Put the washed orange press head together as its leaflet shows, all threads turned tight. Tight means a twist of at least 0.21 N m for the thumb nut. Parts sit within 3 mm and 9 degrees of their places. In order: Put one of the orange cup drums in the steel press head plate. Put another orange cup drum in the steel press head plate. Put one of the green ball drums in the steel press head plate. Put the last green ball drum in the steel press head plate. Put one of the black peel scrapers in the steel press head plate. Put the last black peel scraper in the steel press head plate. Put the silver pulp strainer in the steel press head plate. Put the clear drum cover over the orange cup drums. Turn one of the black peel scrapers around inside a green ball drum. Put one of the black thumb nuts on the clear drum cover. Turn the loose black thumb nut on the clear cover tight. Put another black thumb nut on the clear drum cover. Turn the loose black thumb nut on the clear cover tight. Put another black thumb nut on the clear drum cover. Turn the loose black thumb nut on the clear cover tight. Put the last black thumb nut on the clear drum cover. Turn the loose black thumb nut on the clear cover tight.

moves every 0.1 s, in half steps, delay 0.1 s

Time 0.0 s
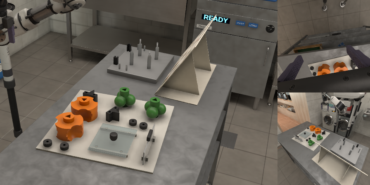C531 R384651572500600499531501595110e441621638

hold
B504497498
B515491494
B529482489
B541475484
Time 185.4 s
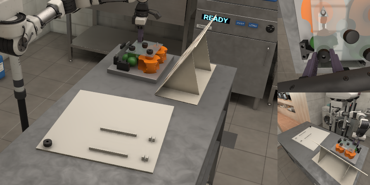C531 R516690694501600500473500404029e425645693

R500498500502620499500
R500498500502618499500
R502498499502618499500
R502498499502618499500
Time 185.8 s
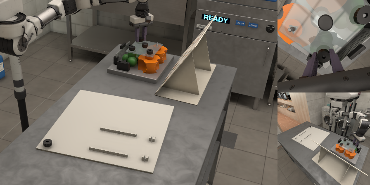C531 R516690694501600499410501455029e425647693

R502498499501618497500
R502498499501618497500
R502498499501618497500
R502498499501618497500
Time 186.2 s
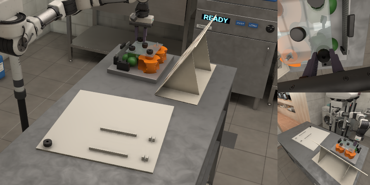C531 R516690694501600500407501537029e426648693

R502498499501618497500
R502496499501618497500
R502496499499610498510
R502496499499572498508
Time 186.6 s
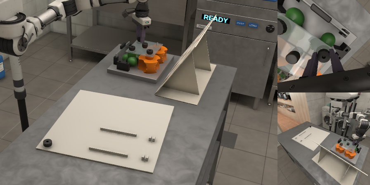C531 R516690694501600500464500593029e426649693

R502496499499530498500
hold
hold
hold
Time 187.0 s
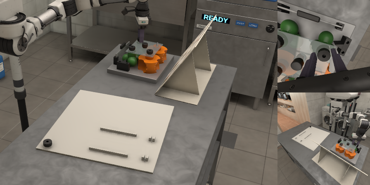C531 R516690694502600500486500599037e426649693

R500502500500492500500
R500502500500454500500
R500500500500410500500e498504501
R500500500500386500500
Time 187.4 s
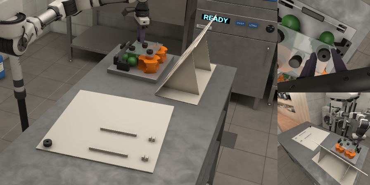C531 R516690694502600500466501594037e426649693

R500500500500382500500
R500500500500382500500
R500500500500382500500
R500500500497382499500
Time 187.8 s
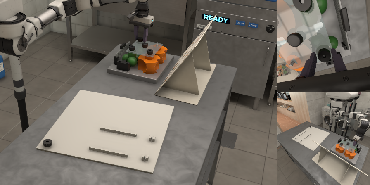C531 R516690694501600500407501538037e426649693

R500500500497382499500
R498500501500382500500
R500500500500382500500
R500500500500382500500
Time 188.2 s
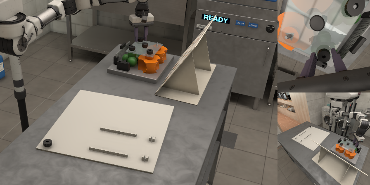C531 R516690694501600500410501456037e425648693

R500500500499382498500
R500500500499382498500
R500500500497382499500
R500500500498382501500
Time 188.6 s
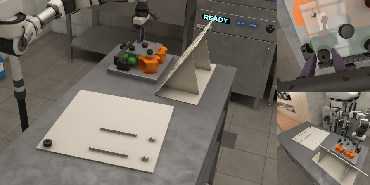C531 R516690694502600500472501404037e425646693

R500500500500382500500
R500500500500382500500
R500500500500382500500
R500500500498382501500
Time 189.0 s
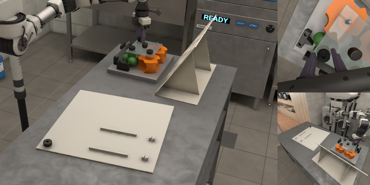C531 R516690694501600500553499415037e425644692

R500500500499384498500
R500500500500382500500e500500500
R500498500500382500500
R500500500498382501500
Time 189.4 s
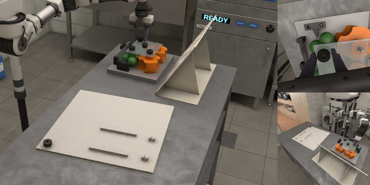C531 R516690694501600500598499482037e425643692

R498500501500382500500
R500500500500382500500
R500500500500382500500
R500500500500382500500
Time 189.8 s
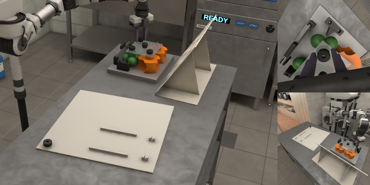C531 R516690694501600500579499561037e425641692

R500500500500390500500
R499500498499430498500
R500500500499472498500
hold
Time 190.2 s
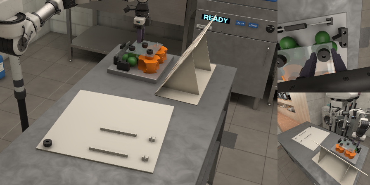C531 R516690694502600500529499596037e424639691

R500500500498500501487
hold
hold
hold
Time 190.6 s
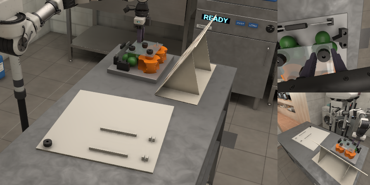C531 R516690694502600500528500596037e424639691

hold
hold
R500500500500500500494
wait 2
R500500500502546499500
R500500500502592499500
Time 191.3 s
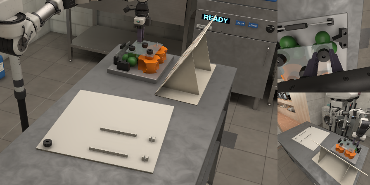C531 R516690694502600500528500596027e424639691

R500500500502616499500
R500500500502618499500
R500500500502618499500
R500500500502618499500
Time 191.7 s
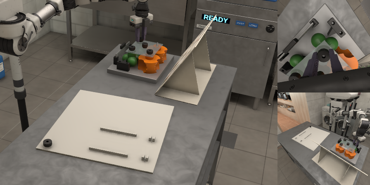C531 R516690694501600499585499553027e425641692

R500500500502618499500
R500500500502618499500
R500500500502618499500
R500500500502618499500
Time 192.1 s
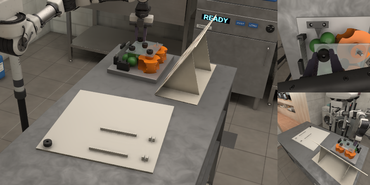C531 R516690694501600500596499473027e425643692

R500500500502618499500
R502500499502618499500
R502500499502618499500
R502500499502620499500
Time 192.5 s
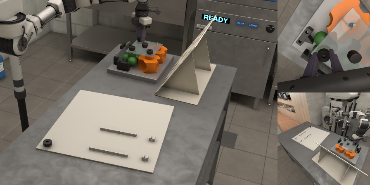C531 R516690694501600500545499411027e425645692

R502498499502620499500
R502498499502618499500
R502498499502618499500
R502498499502618499500
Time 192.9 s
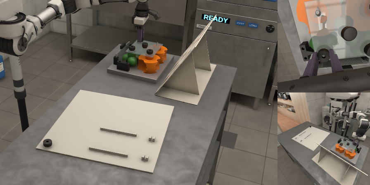C531 R516690694501600500463500407027e425646693

R502498499502618499500
R502498499502618499500
R502498499502618499500
R502498499500618500500
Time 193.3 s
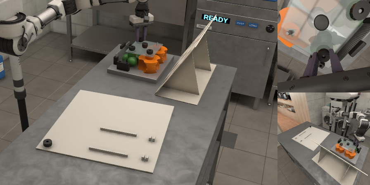C531 R516690694501600500406501465027e426647693

R502498499500618500500
R502498499500618500500
R502498499500618500500
R502498499500618500500
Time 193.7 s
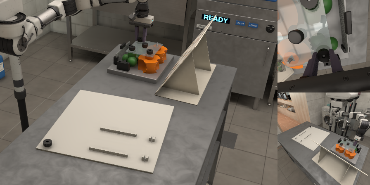C531 R516690694501600500411501546027e426648693

R502498499500618500500
R502498499502612499510
R502498499499572498500
R502498499500528500500
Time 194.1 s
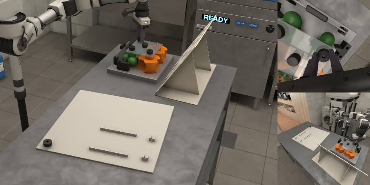C531 R516690694501600500473500596027e426649693

hold
hold
R498500501499500498500
R498500501499492498500
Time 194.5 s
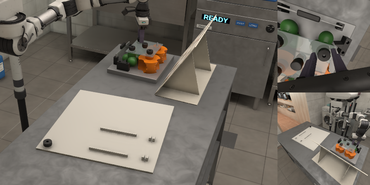C531 R516690694501600500486500599037e426649693

R500500500500454500500
R502500499500412500500
R500500500500388500500e502502499
R498500501500382500500
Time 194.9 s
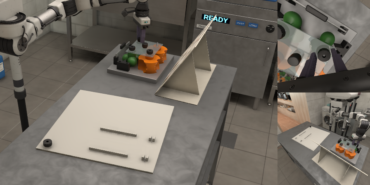C531 R516690694502600500456501590037e426649693

R500500500498382501500
R500500500497382499500
R500500500499382498500
R500500500500382500500
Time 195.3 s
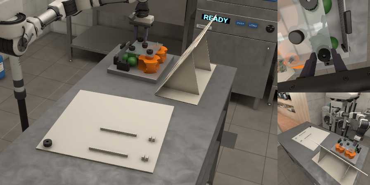C531 R516690694502600500404502528037e426649693

R500500500498382501500
R500500500498382501500
R500500500500382500500
R500498500500390500500
